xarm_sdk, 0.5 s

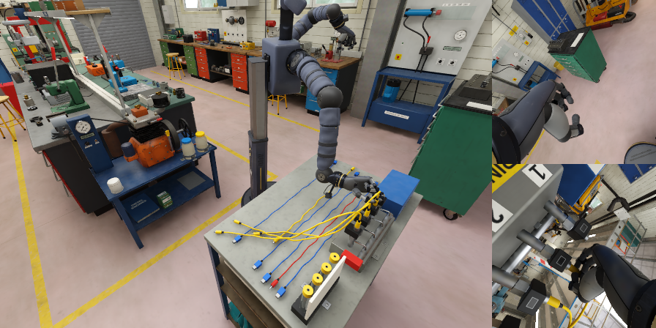R 135 -846 189, 4 -100 5, 100 4 2, 0, tips 16 41 106, 18 63 107, 5 32 89, -10 43 56, -22 42 51. L 411 -17 545, 0 0 -100, -100 0 0, 13, tips 17 -27 106, 17 -67 107, 6 -43 74, -10 -40 66, -21 -39 60. Base. Camera -421 -1331 807, 13 80 -59, 98 -19 -4
right.set_servo_cartesian([134.6, -846.3, 189.5, 17.2, 87.0, -70.7])
right.set_gripper_position(0)
right.move_thumb(16.2, 41.1, 105.9)
right.move_index(18.1, 62.7, 107.4)
right.move_middle(5.3, 31.7, 88.5)
right.move_ring(-10.3, 42.7, 55.9)
right.move_little(-22.0, 41.9, 51.3)
left.set_servo_cartesian([410.9, -16.9, 545.3, 180.0, -0.2, -89.9])
left.set_gripper_position(116)
left.move_thumb(17.4, -27.0, 106.3)
left.move_index(17.4, -66.9, 107.3)
left.move_middle(6.1, -43.3, 74.4)
left.move_ring(-9.9, -40.1, 66.2)
left.move_little(-20.9, -39.0, 59.9)
base.move(0.0, 0.0, 0.0)

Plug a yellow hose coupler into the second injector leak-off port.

right.set_servo_cartesian([129.2, -845.3, 173.7, 2.2, 88.2, -85.8])
right.set_gripper_position(1)
right.move_thumb(22.6, 64.2, 88.7)
right.move_index(26.0, 29.1, 77.2)
right.move_middle(6.6, 36.2, 82.5)
right.move_ring(-10.4, 43.0, 55.5)
right.move_little(-21.4, 41.4, 51.8)
left.set_servo_cartesian([410.8, -21.3, 545.6, 180.0, 0.0, -89.9])
left.set_gripper_position(117)
left.move_thumb(17.4, -26.8, 106.4)
left.move_index(17.3, -67.0, 107.3)
left.move_middle(6.0, -43.4, 74.5)
left.move_ring(-10.0, -40.1, 66.2)
left.move_little(-21.4, -39.0, 60.3)
